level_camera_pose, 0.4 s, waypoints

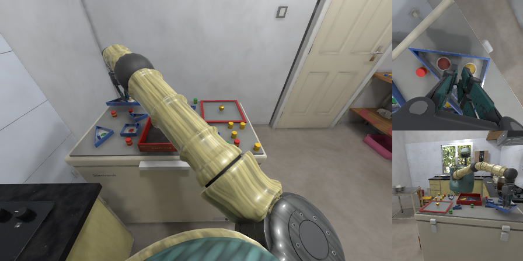R -447 434 851, -1 100 0, 81 1 59, 11. Base. Head -43 40. Camera 1386, 0 64 77, 100 0 0
R388608463499600500581501559011 B500500500 E500500

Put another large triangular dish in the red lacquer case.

R400598450500600500596500528000
